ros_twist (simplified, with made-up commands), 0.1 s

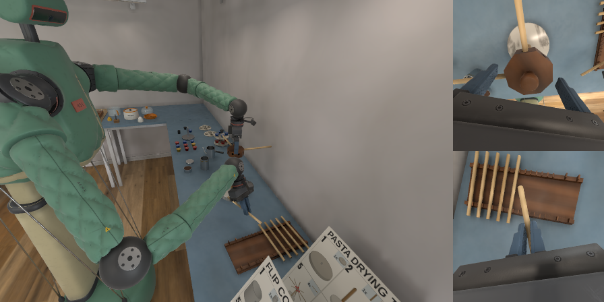R 793 -316 133, 23 -39 -89, -85 -53 2, 9. L 818 -15 299, 0 -1 -100, -26 -97 1, 106. Base. Camera 533 -930 789, 22 85 -48, 97 -23 3

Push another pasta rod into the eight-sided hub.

right_twist: {linear: {x: -0.110, y: 0.194, z: 0.100}, angular: {x: 0.10, y: 0.04, z: 0.66}}
right_gripper: {position: 0.000}
left_twist: {linear: {x: -0.004, y: 0.000, z: 0.004}, angular: {x: 0.03, y: -0.02, z: 1.55}}
left_gripper: {position: 0.106}
cmd_vel: {linear: {x: 0.000, y: 0.000}, angular: {z: 0.00}}
